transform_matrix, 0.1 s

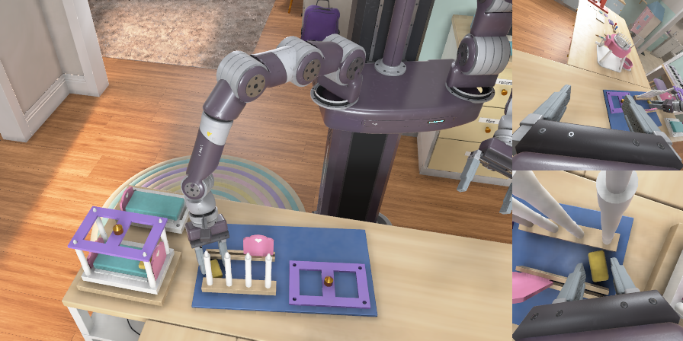R 405 -531 28, 38 11 -92, 26 -97 0, 47. L 449 70 268, 67 -52 -53, -41 -85 32, 94. Base. Camera 1100 -484 1007, -72 6 -69, 8 100 0
right matrix: 0.889 0.258 0.379 0.405 0.236 -0.966 0.106 -0.531 0.393 -0.005 -0.919 0.028; gripper: 0.047
left matrix: 0.623 -0.408 0.667 0.449 0.000 -0.853 -0.521 0.070 0.782 0.325 -0.532 0.268; gripper: 0.094
base: 0.000 0.000 0.000

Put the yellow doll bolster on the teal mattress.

right matrix: 0.889 0.258 0.379 0.405 0.236 -0.966 0.106 -0.532 0.393 -0.005 -0.919 0.028; gripper: 0.024
left matrix: 0.624 -0.408 0.667 0.449 0.000 -0.853 -0.521 0.069 0.782 0.325 -0.532 0.268
